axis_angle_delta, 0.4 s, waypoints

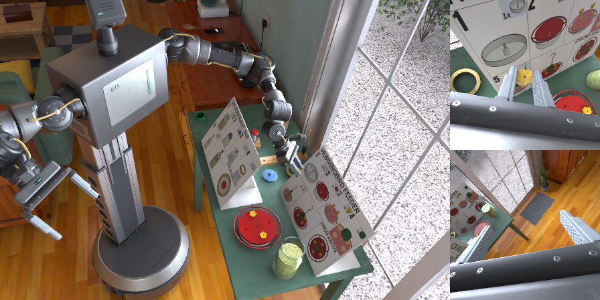R 420 -439 591, 78 17 -60, 15 -99 -9, 110. L 664 349 205, 64 14 -76, 23 -97 1, 26. Camera 941 -637 1324, -37 57 -73, 80 59 6

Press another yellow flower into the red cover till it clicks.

right position: 0.0 0.0 0.0; rotation: 0.75 0.04 0.66 0.1
left position: 3.6 -10.3 -4.5; rotation: -0.02 0.09 1.00 26.7; gripper: 1.6
